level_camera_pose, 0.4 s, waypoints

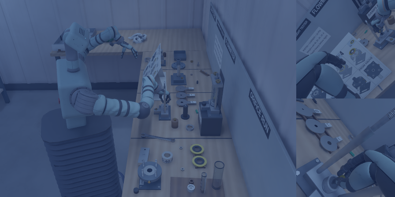R 65 1055 1505, 1 100 3, 99 -1 12, 4, tips 14 30 104, 20 44 105, 4 48 105. L -168 841 1751, 0 100 0, -100 0 6, 81, tips 13 10 103, 18 -89 104, 3 -90 105. Base. Camera 1148, -2 56 83, 100 4 0
R516764626501600503599499512004t500500500i500500500m500500500 L458710688500600500400500506081t500500500i500500500m500500500 B500500500

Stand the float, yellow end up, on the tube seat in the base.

R516765626501600503599499512000t498511496i498495498m500492496
